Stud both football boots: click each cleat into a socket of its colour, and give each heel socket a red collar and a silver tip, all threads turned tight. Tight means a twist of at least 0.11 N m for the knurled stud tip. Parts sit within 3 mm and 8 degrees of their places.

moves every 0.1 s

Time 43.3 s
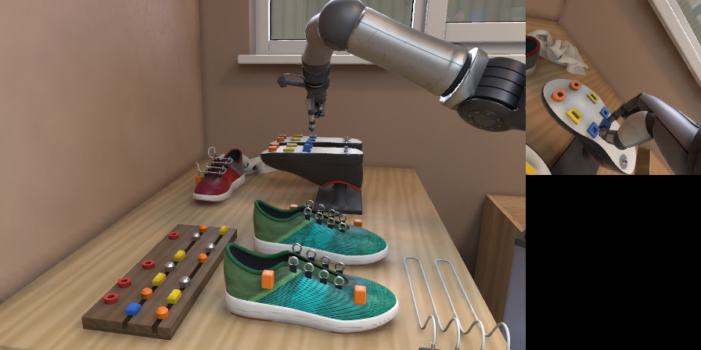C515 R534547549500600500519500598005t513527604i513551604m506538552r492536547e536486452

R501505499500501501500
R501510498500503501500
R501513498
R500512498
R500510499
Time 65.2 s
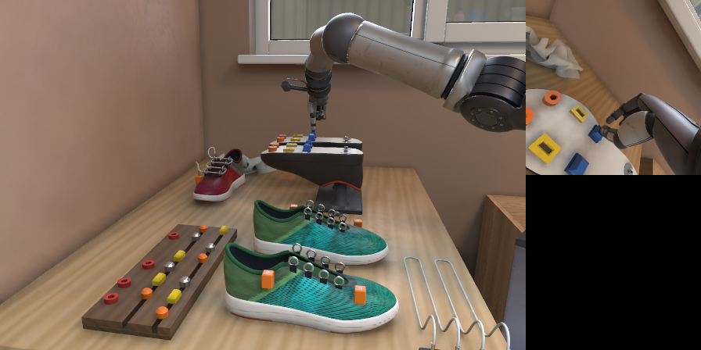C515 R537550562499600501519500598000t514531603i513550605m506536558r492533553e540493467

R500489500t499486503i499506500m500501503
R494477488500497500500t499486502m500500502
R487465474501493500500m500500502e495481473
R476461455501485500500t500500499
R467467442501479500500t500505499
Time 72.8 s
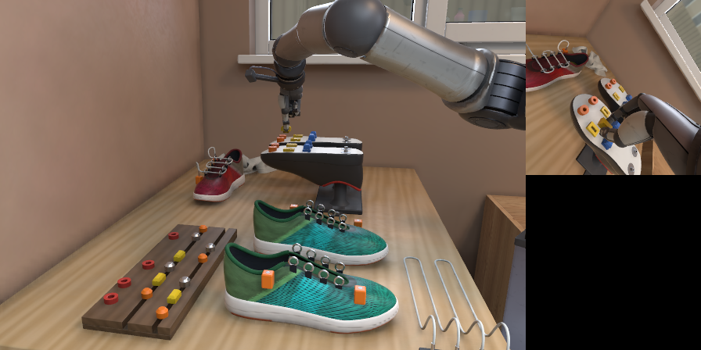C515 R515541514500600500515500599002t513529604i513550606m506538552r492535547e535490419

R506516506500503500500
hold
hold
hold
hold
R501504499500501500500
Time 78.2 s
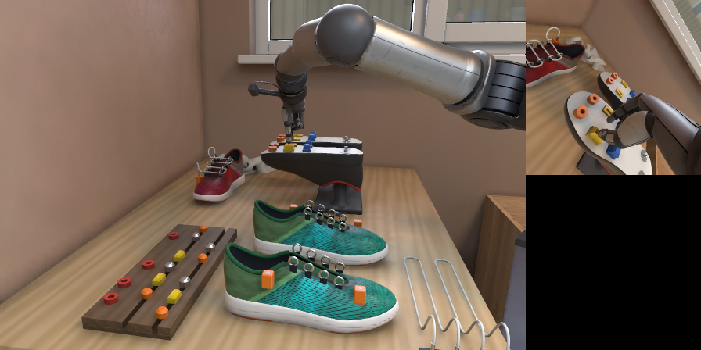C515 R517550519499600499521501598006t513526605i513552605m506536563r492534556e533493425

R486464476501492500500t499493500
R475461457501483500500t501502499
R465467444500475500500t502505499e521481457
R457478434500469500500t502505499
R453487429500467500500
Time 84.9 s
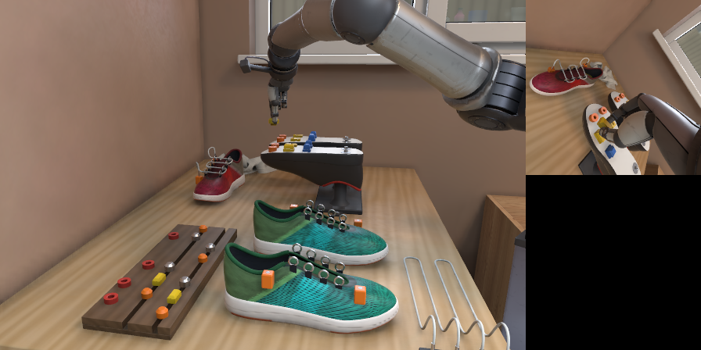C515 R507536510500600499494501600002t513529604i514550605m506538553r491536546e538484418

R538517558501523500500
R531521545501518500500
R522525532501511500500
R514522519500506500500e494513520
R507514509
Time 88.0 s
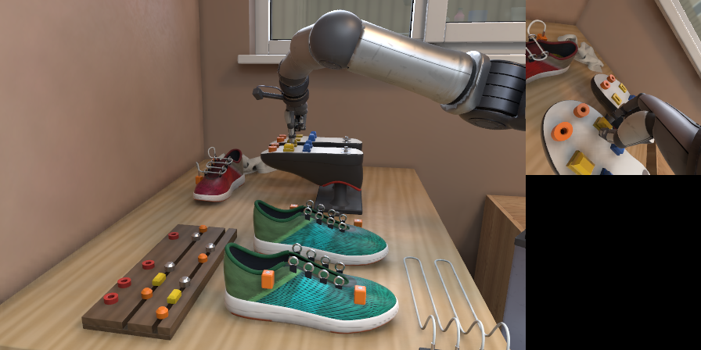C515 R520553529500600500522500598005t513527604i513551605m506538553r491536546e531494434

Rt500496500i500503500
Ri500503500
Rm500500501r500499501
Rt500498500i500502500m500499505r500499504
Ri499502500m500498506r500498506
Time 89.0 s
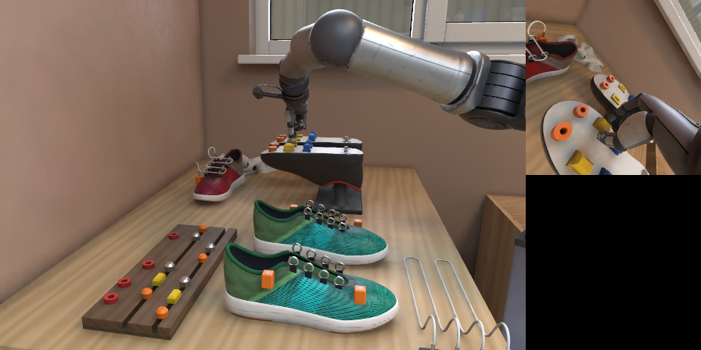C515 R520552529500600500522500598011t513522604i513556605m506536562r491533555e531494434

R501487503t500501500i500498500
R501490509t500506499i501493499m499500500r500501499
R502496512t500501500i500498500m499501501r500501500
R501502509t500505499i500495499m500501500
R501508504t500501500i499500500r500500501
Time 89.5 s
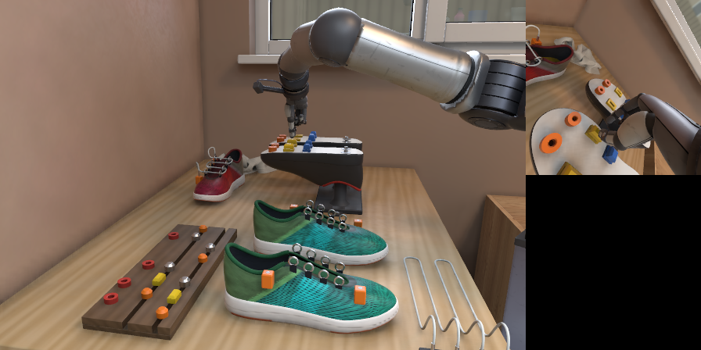C515 R520549533500600499522501598005t513526604i513551605m505537562r491534555e532493437

R501511501i500497499
R501514500t500499501i500501501m500500501
R501518501t500501500i500498499m500499500
R501520502t500505499i501493498m500500498r500500498
Rt499498501i500502500m499500500r501500500
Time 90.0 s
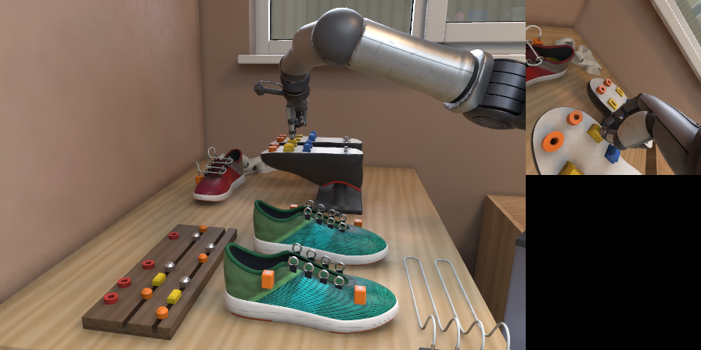C515 R520550532499600500521500598000t514529602i514547604m505537561r491534554e531493438

Rt498496502m500500501
Rt498495503r500500501
Rt498494503
Rt498494503
R500519503
R500514502t497494502
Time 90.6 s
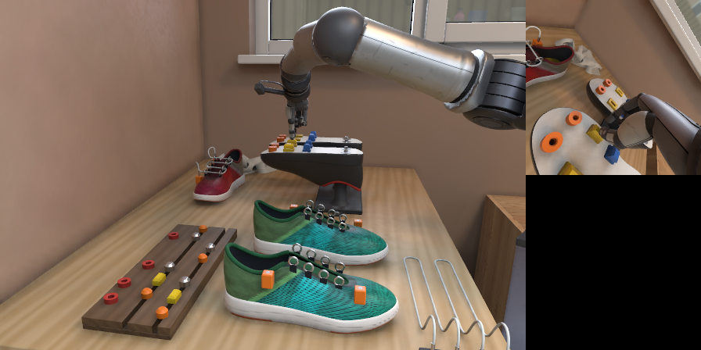C515 R520550532498600500521500598004t514528604i513553605m506537563r492534555e532493438

R500507501t497493502
R500499501500501498500
R499490498t497489502i500504500e499501493
R494478488501498499500t497488501e500497485
R488467475501495500500t499492500
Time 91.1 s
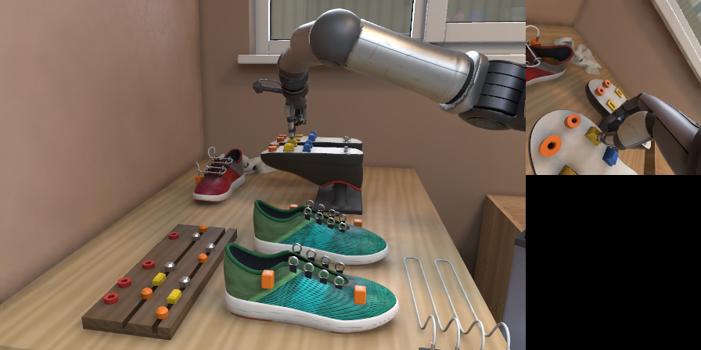C515 R519548533500600499522501598014t511519606i513555605m506537563r492534555e532493436

R480464457501488500500t501501499
R472470444500482500500t502505499
R466478435500478500500
R463485430500476500500e520485446
R462490428500475500500e522489448
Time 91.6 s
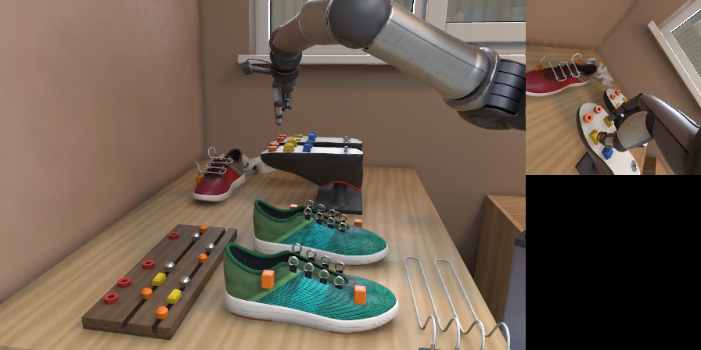C515 R508537511500600500498500600013t512521605i513556605m506537563r492534555e537485417

R462493427500474500500e523492452
R462497427500474500500e523494457
R462500428500474500500e523496462
R462503428500474500500e522498467
R462506428499474500500
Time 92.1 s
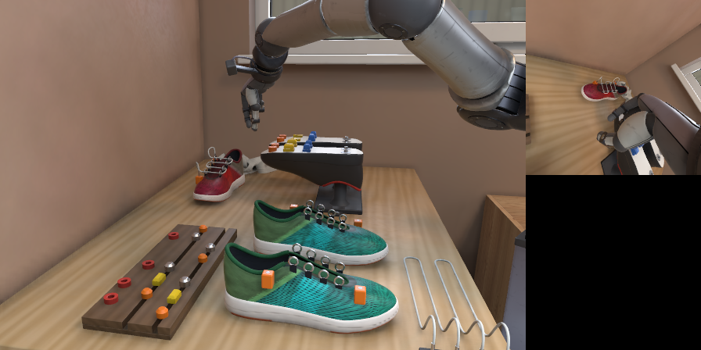C515 R493536481500600501462499592013t513521605i513556605m506537563r492534555e547483399

R462508428499474500500
R463511428499475500500
R463515429500475500500e512505483
R463519430500475500500e508508485
R463523431500474500500e504510489
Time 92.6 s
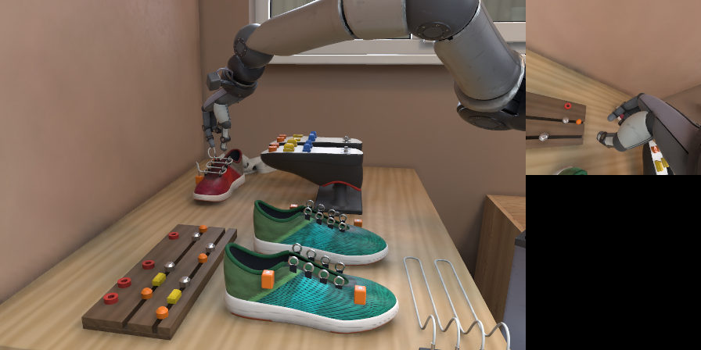C515 R478541451500600501431500573013t513521605i513556605m506537563r492534555e554484391

R464526432499474500500e500510493
R466532435499474501500e496512496
R468538437499474501500
R470546443500475501500
R474552450500475500500
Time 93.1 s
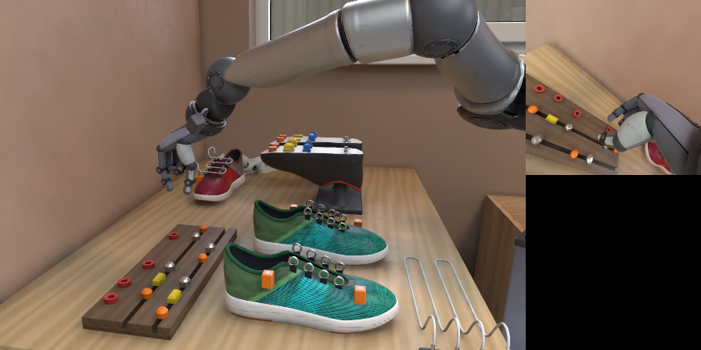C515 R464555424500600500410500543013t513521605i513556605m506537563r492534555e552490389

R480555461500479500500
R486553472499482500500
R492547484499488501500e484517512
R496538492499493501500
R499525497
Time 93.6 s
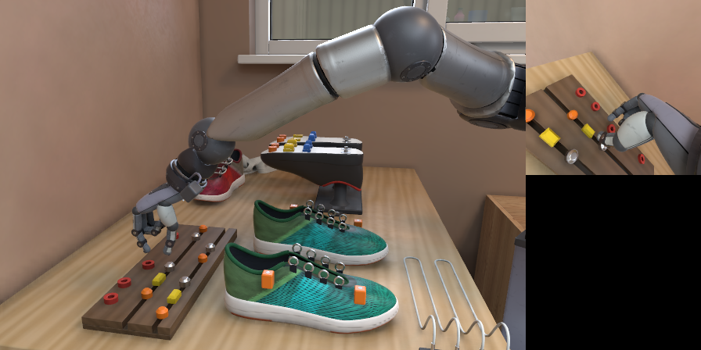C515 R458576412500600500402500521013t513521605i513556605m506537563r492534555e545497393

hold
hold
hold
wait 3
R502498500
hold
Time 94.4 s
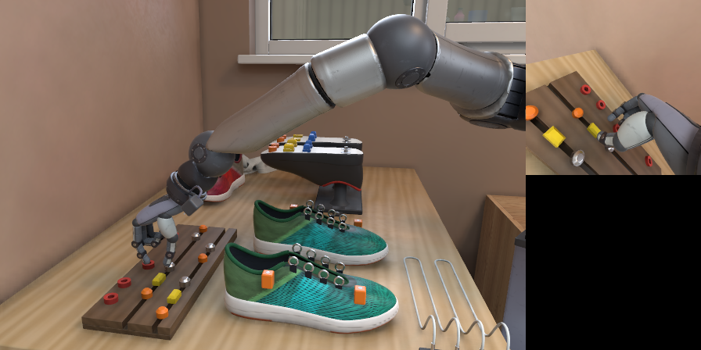C515 R457579412500600500402500520013t513521605i513556605m506537563r492534555e544499394

hold
hold
R502506500
R502513500
R502518500
R501517500
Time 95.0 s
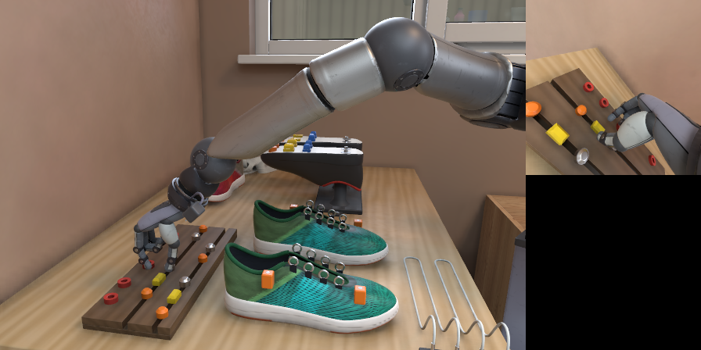C515 R458583412500600500402500520013t513521605i513556605m506537563r492534555e543500394

R501513500
R502509500t500504500i499497500
R501505500t500505500
Rt500505500i500496500
Rt500505500i501496500
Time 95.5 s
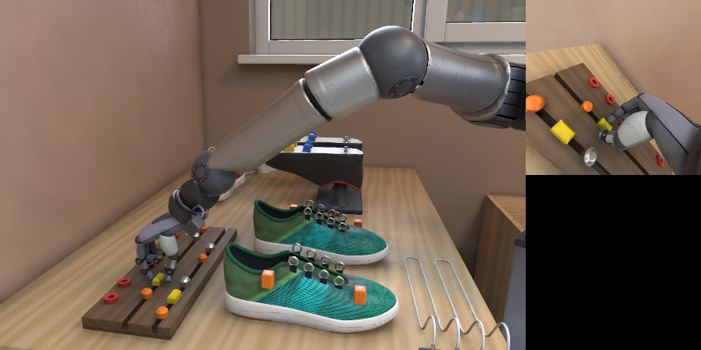C515 R458587412500600500402500520007t513525605i513554605m506537563r492534555e542502395

Rt500505500i500496500
Rt500505500i500496500
R501500500t500502500i500499500
Rt501506498i501496498m500500499
Rt501510496i502491497m500500497r500500497
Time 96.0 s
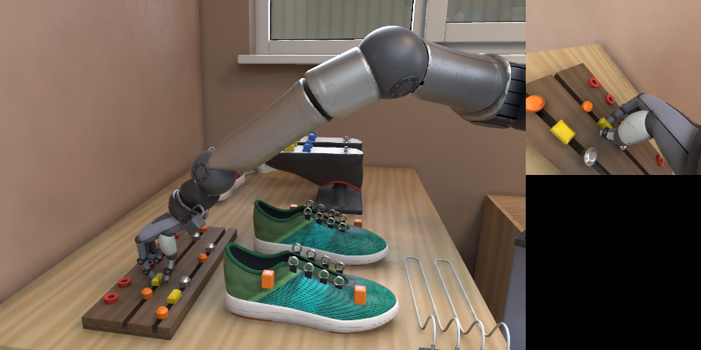C515 R458587412500600500402500520003t513528605i513551605m506537562r492534555e542502395

R501497500t501512495i502489496
R501491500t501511496m500500497
R502483500m500500497r500500498
R503476501500502500500r500500498
R504470505501504500500m500500497r500500498
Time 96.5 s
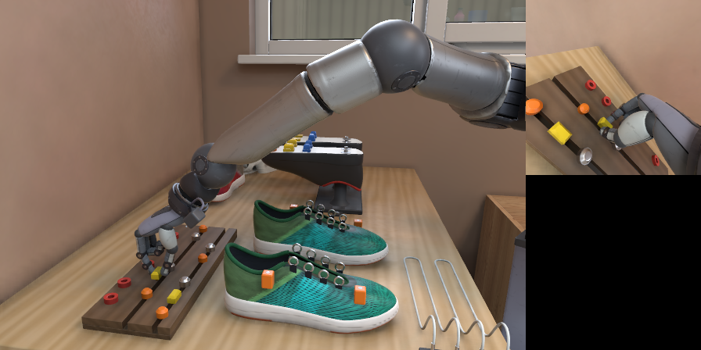C515 R458584412500600500402500520001t513530604i514550605m506537558r492534552e543500395

R505464509500507500500
R509457516500510500500m500500497r500500498e515485488
R514449525500515500500
R519445535500518500500
R524444545500521500500m500501498r500501498
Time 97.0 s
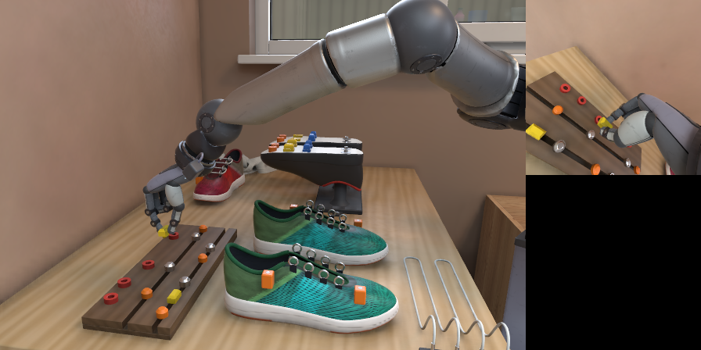C515 R461566420500600500406500535001t513529604i514550605m506537554r492534549e549493390

R529448554500522500500
R532454560501522500500e510481501
R534460564501522500500e506484504
R535465567501523500500e502486508
R536470569500523500500e497488512
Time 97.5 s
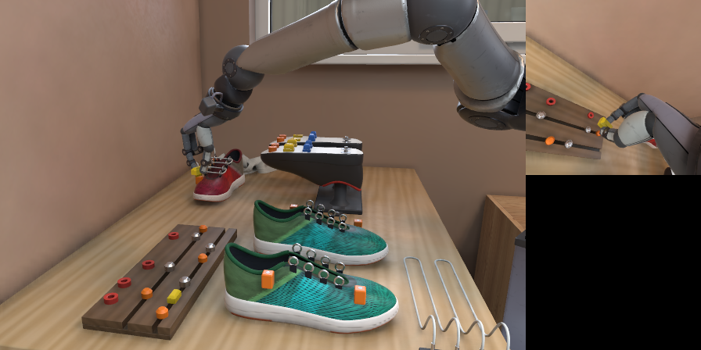C515 R473547444500600500422500562002t513529604i514550605m506538553r492535547e553484391

R537474570500523500500e494490515
R537478571500522500500e490492519
R538481571500522500500e487494522
R538484572501522500500e484496526
R538487572501523500500
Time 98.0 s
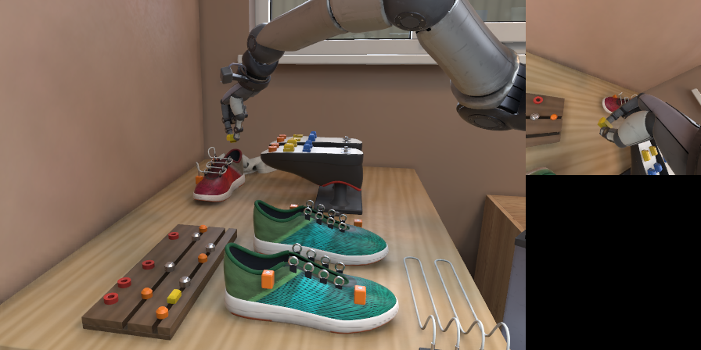C515 R487538474499600499445500584002t513530604i514550605m506538553r492535547e549481399

R538490573501523499500
R538492573500523500500
R538495573500522500500
R538497573500522500500e479507547
R539499573501522500500e479512550
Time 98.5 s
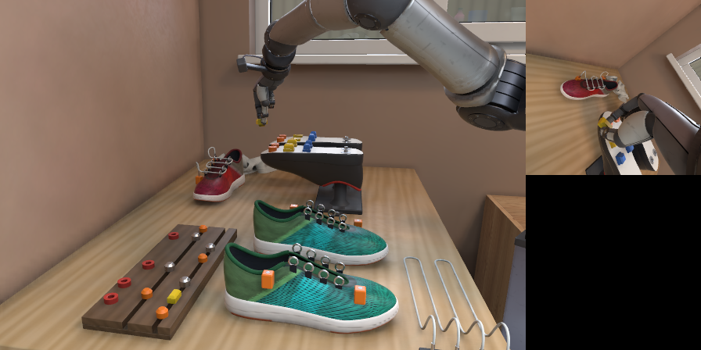C515 R502535505500600499475501597002t513530604i514550605m506538553r492535547e541480416

R538502573501523500500
R538505572501523500500
R537509571501522500500
R535512567501520500500
R531515559501517500500
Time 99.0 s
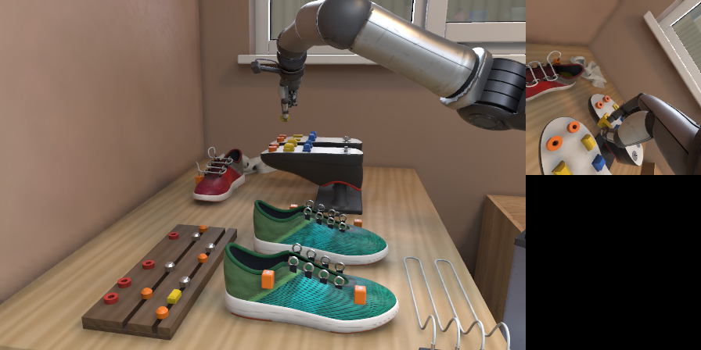C515 R515537532500600500504500600002t513530604i514550605m506538553r492535547e534487439

R526519547500513500500
R519523534500509500500
R512520521
R506513510
hold
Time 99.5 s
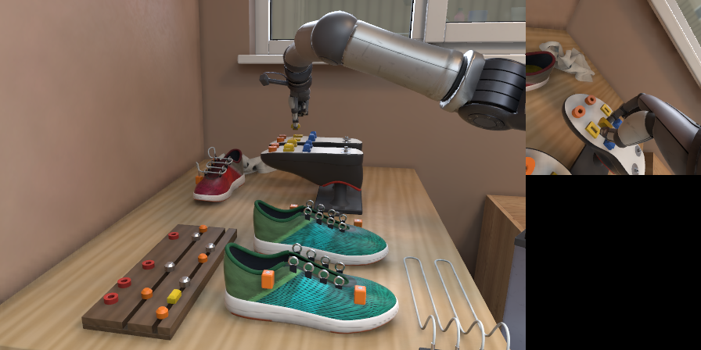C515 R523546549500600499519501598002t513530604i514550605m506538553r492535547e534493453

hold
hold
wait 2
R500499498
hold
R500499498
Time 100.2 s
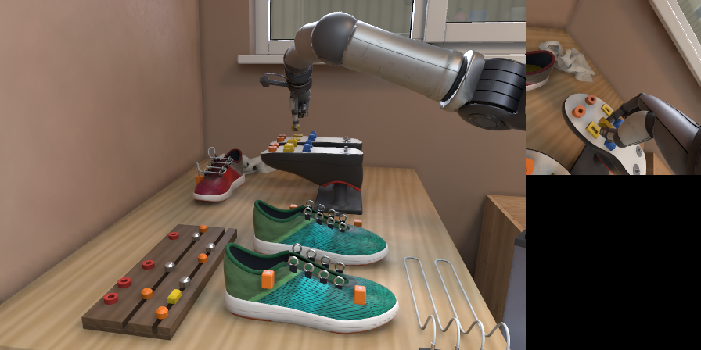C515 R523547549500600500519500598002t513530604i514550605m506538553r492535547e534493453

hold
R500499499
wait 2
R501505498500503500500
R501510497500505500500
R501513497500505500500
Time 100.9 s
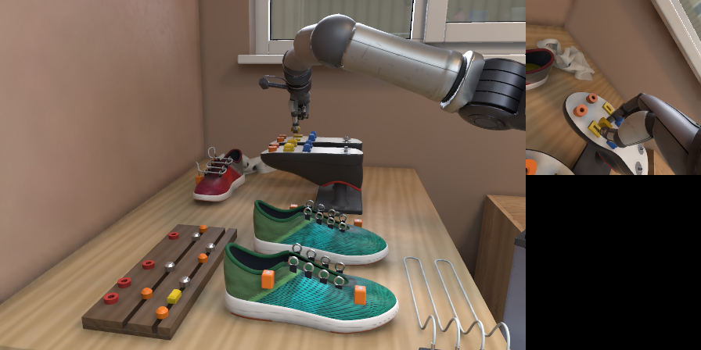C515 R523549549500600500522500597002t513530604i514550605m506538553r492535547e534494453

R500512498
R500510499e498509500
R501508499
R501505499t502510497i501489496r500501499
hold
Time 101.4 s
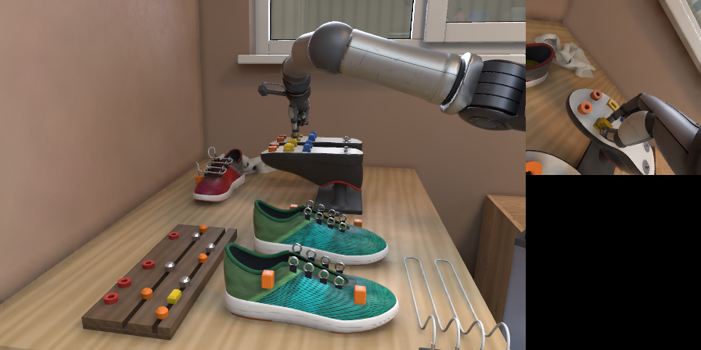C515 R523552549500600500524500597002t513529604i513550605m506538553r492536547e533497453

hold
Rt501507498i501492497
Rt500503499i500497499
Rt500499500i500501500
Rt500498500i500502500
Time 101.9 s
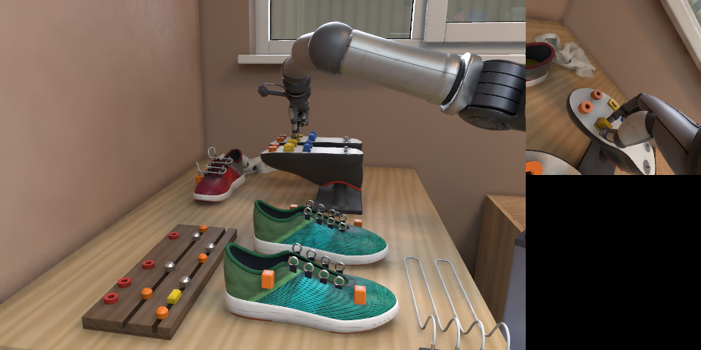C515 R523553549500600500524500597004t513528604i513552605m506538553r492536546e533497453

Rt500497500i500503500
Rt500496500i500503500
Rt500496500m500500501r500499501
Rt500497500i500502500m500499505r500499504
Rt500498500r500498506
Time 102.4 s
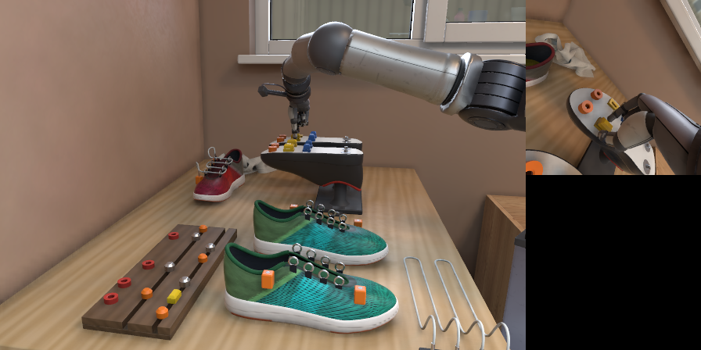C515 R523553549500600500524500597010t513523604i513555605m506537555r492535549e533497453

R500498499m500500505r500499506
R500496499i500501500r500499505
R501491499m499501503
R501486500t500503500i500497500m499500504r500500502
R502487506i500498500m500499503
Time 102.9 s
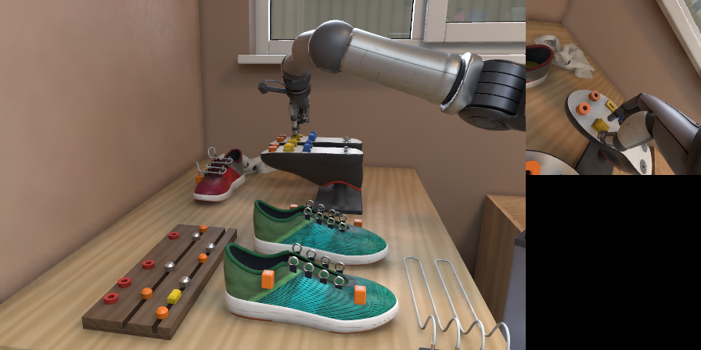C515 R523550549500600500524500597010t513524604i513555605m505537561r492534555e533496452

R503492511t501507499i501494499m500499500r500500499
R503500511t500499500i499500500m500500501r500500501
R502506507t500503499i500497499m500501500r500500499
R501510502t499499501i499500501m500500501r500500501
R501512500t500502500i500499500r500500499
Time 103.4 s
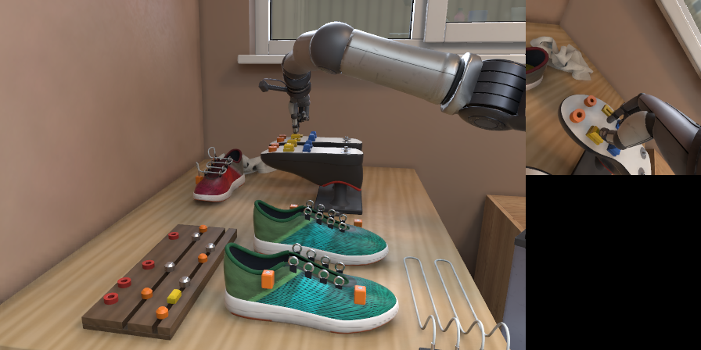C515 R523550552500600500524500597004t513528604i513553605m505537562r492534555e534497456

R501516500t501505499i501495499m500500498r500500498
R501520502t499497501i500500501m500500501r500500501
R501520503i500502501m500500501r500500501
R501520503t499494502m500500501
hold
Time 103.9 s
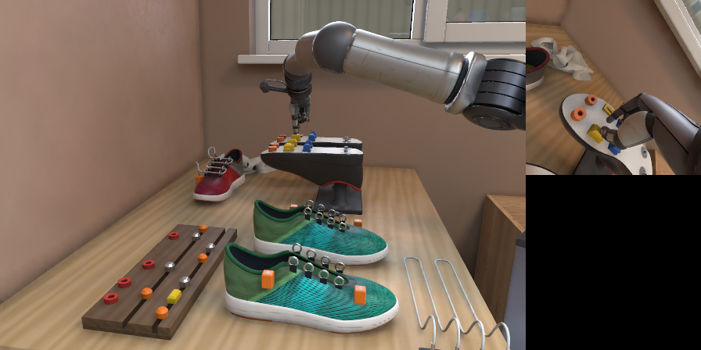C515 R524550552499600501523499597003t514529603i513553606m505537562r492534555e534497457

Rt498493503
Rt498493503
R500520503499501499500t497492503
R500517503t497491503
R500511502
R500503501t497490503
R500495500
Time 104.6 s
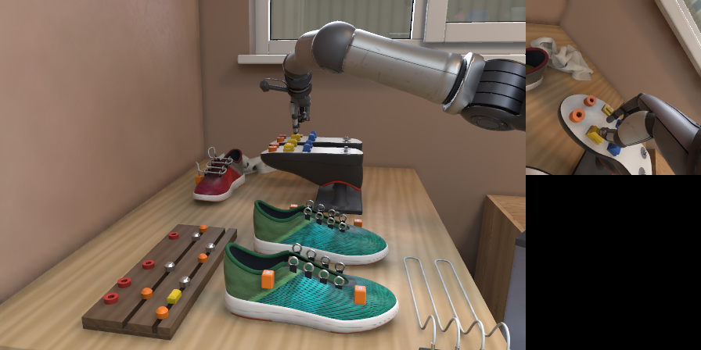C515 R524550552499600500524500597005t513527605i513553606m505537562r492534555e534497457

R497485492500499499500t497486502i499504500
R493473478501497499500t497486501
R486465459501492500500t500495499
R479466441501486500500t502504499e498475444
R473475429500481500500t502506499e502474434
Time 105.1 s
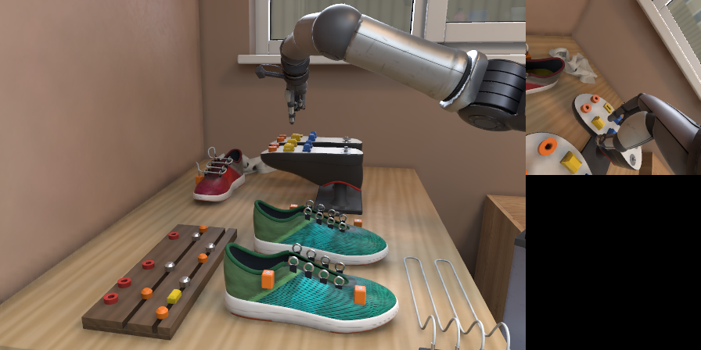C515 R519540539500600500514500599016t512518606i513556606m505537562r492534555e533490446

R470482422500478500500t501505499e507476430
R469488419500477500500e513478431
R469491418500476500500e518482434
R469494418499476499500
R469497419499476499500
